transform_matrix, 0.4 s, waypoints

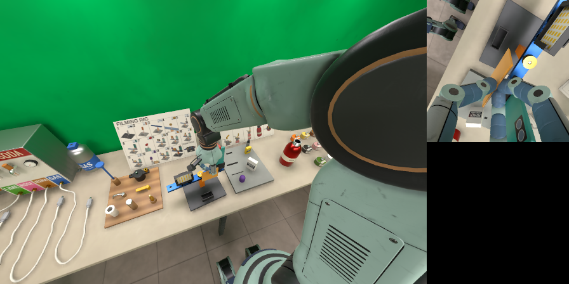R 364 92 1023, -1 -1 -100, 100 6 -1, 0, tips 0 -10 147, 6 4 146, -5 4 146. Base. Head -19 46. Camera 50 184 1520, 66 -23 -72, -32 -95 0
matrix: -0.057 0.998 -0.009 0.364 0.998 0.057 -0.014 0.092 -0.013 -0.009 -1.000 1.023; gripper: 0.000; thumb: 0.000 -0.010 0.147; index: 0.006 0.004 0.146; middle: -0.005 0.004 0.146
base: 0.000 0.000 0.000
head: -0.329 0.798

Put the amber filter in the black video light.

matrix: -0.071 0.998 -0.003 0.407 0.997 0.071 -0.005 0.204 -0.005 -0.004 -1.000 1.040; thumb: 0.000 0.001 0.141; index: -0.006 -0.003 0.137; middle: 0.008 -0.005 0.137
